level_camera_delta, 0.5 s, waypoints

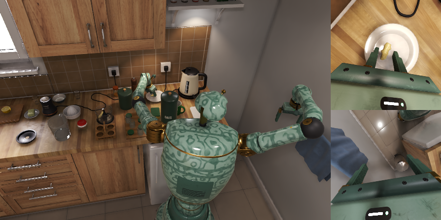R 742 960 996, 0 100 0, -98 0 17, 110. L -71 1187 1521, 26 92 29, 69 3 -72, 39. Base. Camera 1215, 2 67 74, 100 -2 0

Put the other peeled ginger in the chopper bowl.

R500499499500500500500 L502510503500500500500 B500500500
